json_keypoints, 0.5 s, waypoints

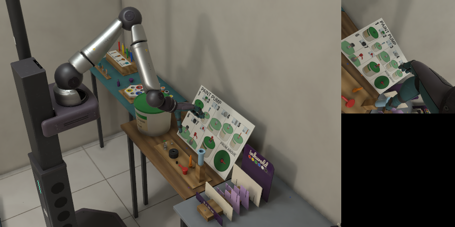R 487 -273 285, 24 -30 -92, 97 14 20, 96, tips 15 -12 123, 21 106 124, 4 106 125, -13 107 122, -28 104 102. Base. Camera -455 -1517 1439, 46 68 -58, 83 -56 0
{"arm": {"points": [457.9, -236.4, 395.9, 430.4, -280.7, 273.2, 542.7, -264.3, 296.9], "thumb": [15.0, -12.0, 123.1], "index": [21.1, 105.7, 124.2], "middle": [4.0, 106.3, 125.3], "ring": [-12.5, 106.7, 121.6], "little": [-28.1, 104.4, 102.2]}, "base": [0.0, 0.0, 0.000]}

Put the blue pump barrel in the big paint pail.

{"arm": {"points": [447.7, -279.6, 375.6, 407.5, -355.6, 273.7, 519.9, -327.1, 274.1], "thumb": [14.9, -12.0, 123.1]}, "base": [-0.1, -0.1, 0.000]}
